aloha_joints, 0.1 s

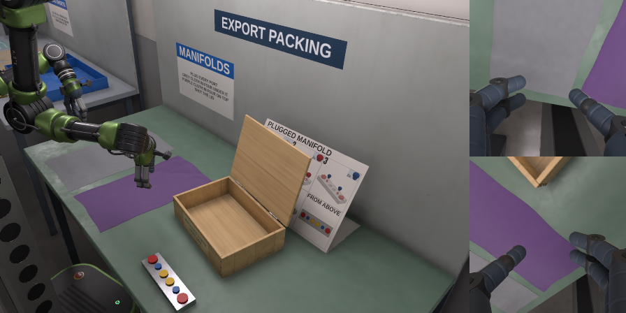R joints 78 -24 118 51 -107 87, 222 -377 185, 14 15 -98, -88 -43 -20, 50, tips 0 -34 146, 12 33 147, -12 33 147. L joints -17 -18 125 41 -97 108, 315 73 236, 0 -1 -100, -14 -99 1, 50, tips 0 34 146, 12 -33 146, -12 -33 147. Torso joints 841. Base. Camera -427 -1126 871, 71 46 -54, 55 -84 1
[-0.293, -0.320, 2.187, 0.710, -1.699, 1.880, 0.39, 0.000, 0.034, 0.146, 0.012, -0.033, 0.146, -0.012, -0.033, 0.147, 1.361, -0.419, 2.055, 0.888, -1.862, 1.513, 0.40, 0.000, -0.034, 0.146, 0.012, 0.033, 0.147, -0.012, 0.033, 0.147, 0.841, 0.000, 0.000, 0.000]

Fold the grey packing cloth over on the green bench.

[-0.251, -0.326, 2.158, 0.688, -1.612, 1.930, 0.39, 0.000, 0.034, 0.146, 0.012, -0.033, 0.146, -0.012, -0.033, 0.146, 1.195, -0.290, 1.902, 0.989, -1.861, 1.476, 0.40, 0.000, -0.034, 0.146, 0.012, 0.033, 0.147, -0.012, 0.033, 0.147, 0.841, 0.000, 0.000, 0.000]
